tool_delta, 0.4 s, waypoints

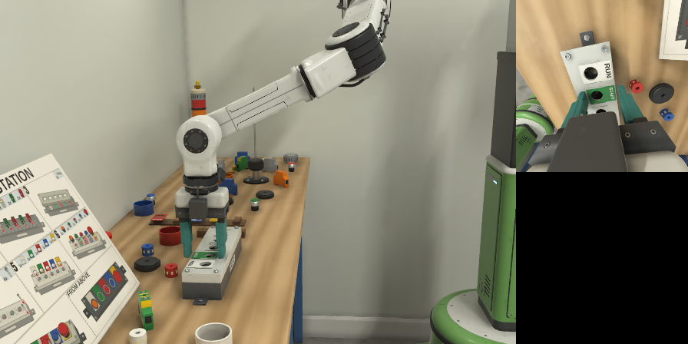R -114 395 1004, 0 100 0, -99 0 12, 56. Base. Camera 459, -1 23 97, 100 3 0

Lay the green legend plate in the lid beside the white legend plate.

R489505477500500506505 B500500500
